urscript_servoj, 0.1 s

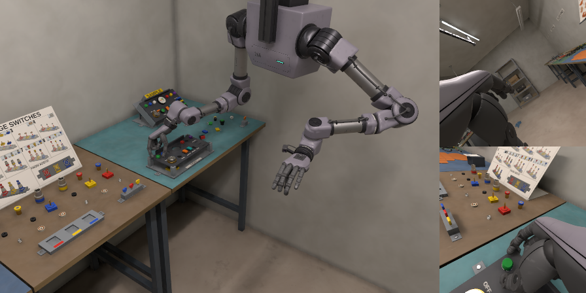R joints -12 6 102 -3 -51 56, 438 -308 64, 23 36 -90, 74 -67 -8, 18, tips 15 24 124, 23 70 126, 5 43 74, -11 40 66, -27 38 59. L joints -38 49 137 141 54 -96, 379 374 228, 60 22 -77, -72 -26 -64, 96, tips 15 12 123, 26 -105 124, 5 -106 125, -16 -106 122, -40 -102 103. Torso joints 603. Base. Camera 1211 1053 981, -56 -67 -49, -77 64 1
servoj([-0.2164, 0.1095, 1.7780, -0.0574, -0.8833, 0.9760]) # right
rq_move(207) # right
set_thumb([0.015, 0.024, 0.124]) # right
set_index([0.023, 0.070, 0.126]) # right
set_middle([0.005, 0.043, 0.074]) # right
set_ring([-0.011, 0.040, 0.066]) # right
set_little([-0.027, 0.038, 0.059]) # right
servoj([-0.6658, 0.8628, 2.3857, 2.4570, 0.9368, -1.6748]) # left
rq_move(0) # left
set_thumb([0.015, 0.012, 0.123]) # left
set_index([0.026, -0.105, 0.124]) # left
set_middle([0.005, -0.106, 0.125]) # left
set_ring([-0.016, -0.106, 0.122]) # left
set_little([-0.040, -0.102, 0.103]) # left
set_torso([0.603])
set_base([0.000, 0.000, 0.0000])

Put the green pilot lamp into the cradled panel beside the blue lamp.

servoj([-0.2161, 0.1105, 1.7837, -0.0553, -0.8911, 0.9754]) # right
rq_move(206) # right
set_thumb([0.015, 0.023, 0.124]) # right
set_index([0.023, 0.071, 0.126]) # right
set_middle([0.005, 0.044, 0.073]) # right
set_ring([-0.012, 0.041, 0.066]) # right
